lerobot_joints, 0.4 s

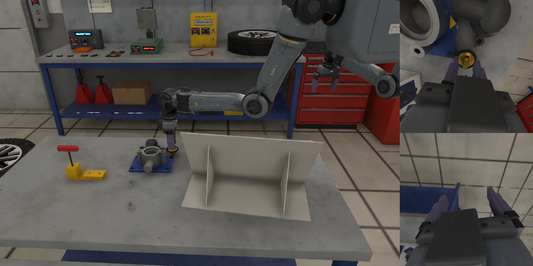R joints 15 -3 -8 91 -3 -100 11, 526 -170 1021, 9 1 -100, 0 -100 -1, 94. L joints 8 11 55 75 2 -89 21, 306 636 914, 0 0 -100, 98 -21 0, 36. Torso joints 638. Base. Camera -823 692 1554, 87 -14 -47, -17 -99 -2
{"right_j1.pos": 14.6, "right_j2.pos": -2.6, "right_j3.pos": -7.9, "right_j4.pos": 90.9, "right_j5.pos": -2.5, "right_j6.pos": -100.4, "right_j7.pos": 10.7, "right_grip.pos": 100, "left_j1.pos": 8.1, "left_j2.pos": 11.5, "left_j3.pos": 54.7, "left_j4.pos": 75.2, "left_j5.pos": 1.5, "left_j6.pos": -89.3, "left_j7.pos": 20.7, "left_grip.pos": 38, "t1.pos": 638.0, "forward.pos": 0.0, "left.pos": 0.0, "turn_left.pos": 0.0}

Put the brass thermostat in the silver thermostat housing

{"right_j1.pos": 14.6, "right_j2.pos": -2.6, "right_j3.pos": -7.9, "right_j4.pos": 90.9, "right_j5.pos": -2.5, "right_j6.pos": -100.4, "right_j7.pos": 10.7, "right_grip.pos": 100, "left_j1.pos": 8.3, "left_j2.pos": 11.6, "left_j3.pos": 54.8, "left_j4.pos": 73.8, "left_j5.pos": 1.5, "left_j6.pos": -88.2, "left_j7.pos": 20.6, "left_grip.pos": 0, "t1.pos": 638.0, "forward.pos": 0.0, "left.pos": 0.0, "turn_left.pos": 0.0}
